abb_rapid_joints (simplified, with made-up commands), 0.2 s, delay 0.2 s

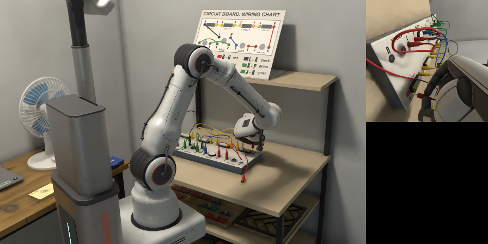R joints 5 22 111 57 63 162, 669 136 828, 67 23 -71, -31 95 1, 0, tips 24 51 155, 26 77 157, 9 63 91, -14 60 81, -31 58 74. Torso joints 380. Camera -537 -967 1519, 56 75 -34, 79 -61 -5
MoveAbsJ [5.1,22.2,111.2,57.4,63.3,162.0], v10, fine, tool0;
g_MoveTo 0.0;
Set_thumb [24.1,51.4,154.9];
Set_index [26.3,77.3,157.0];
Set_middle [9.3,63.4,91.1];
Set_ring [-14.0,60.4,81.3];
Set_little [-30.5,58.4,73.6];
Set_torso [379.9];

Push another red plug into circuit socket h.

MoveAbsJ [5.4,22.3,111.4,57.5,63.4,161.5], v10, fine, tool0;
Set_thumb [24.5,56.0,152.7];
Set_index [27.1,72.2,154.6];
Set_middle [9.3,63.0,90.9];
Set_ring [-14.1,60.5,81.3];
Set_little [-29.9,58.3,73.8];
